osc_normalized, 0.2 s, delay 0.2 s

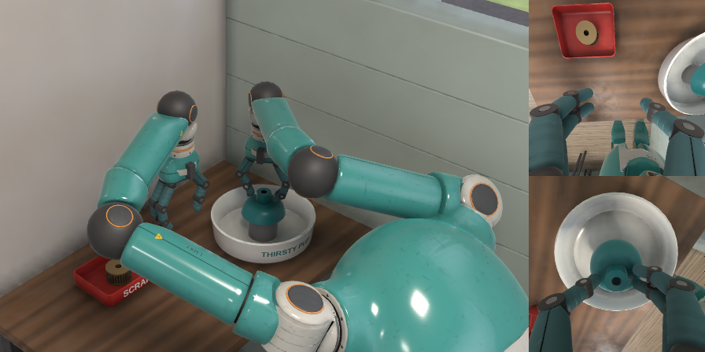R 522 -116 124, -1 0 -100, -85 -53 1, 44, tips 0 -31 145, 12 30 146, -12 30 146. L 506 131 195, 0 0 -100, 0 -100 0, 66, tips 0 42 146, 12 -41 147, -12 -41 147. Camera -625 1011 1228, 60 -58 -55, -69 -72 2

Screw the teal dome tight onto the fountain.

[-0.001, 0.001, 0.003, 0.001, 0.001, 0.462, 0.31, 0.000, 0.000, 0.000, 0.000, 0.000, 0.000, 0.000, 0.000, 0.000, 0.000, 0.000, 0.000, 0.000, 0.000, 0.000, -0.04, 0.000, 0.000, 0.000, 0.000, 0.000, 0.000, 0.000, 0.000, 0.000]
